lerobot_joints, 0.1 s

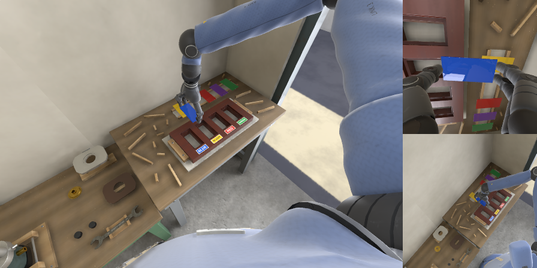R joints 103 29 -120 107 -60 -2 141, 753 -107 101, 11 5 -99, 90 42 12, 114, tips 0 -71 177, 15 65 178, -15 65 178. Torso joints 796. Base. Head -13 53. Camera 130 -22 743, 58 -13 -80, -23 -97 0
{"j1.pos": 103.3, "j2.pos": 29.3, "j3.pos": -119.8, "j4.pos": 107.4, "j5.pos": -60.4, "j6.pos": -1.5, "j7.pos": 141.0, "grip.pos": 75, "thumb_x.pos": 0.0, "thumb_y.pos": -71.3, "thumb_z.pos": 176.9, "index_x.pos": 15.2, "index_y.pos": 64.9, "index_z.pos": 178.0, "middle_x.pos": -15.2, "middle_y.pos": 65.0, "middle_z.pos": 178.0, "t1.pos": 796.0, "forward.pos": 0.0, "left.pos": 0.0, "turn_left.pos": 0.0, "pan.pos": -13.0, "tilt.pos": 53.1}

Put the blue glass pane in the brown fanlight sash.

{"j1.pos": 102.9, "j2.pos": 30.1, "j3.pos": -119.0, "j4.pos": 115.7, "j5.pos": -60.2, "j6.pos": -7.2, "j7.pos": 147.0, "grip.pos": 65, "thumb_x.pos": 0.0, "thumb_y.pos": -63.0, "thumb_z.pos": 177.7, "index_x.pos": 15.2, "index_y.pos": 59.2, "index_z.pos": 178.3, "middle_x.pos": -15.2, "middle_y.pos": 59.4, "middle_z.pos": 178.3, "t1.pos": 797.2, "forward.pos": -0.1, "left.pos": 0.1, "turn_left.pos": 0.0, "pan.pos": -13.1, "tilt.pos": 52.9}
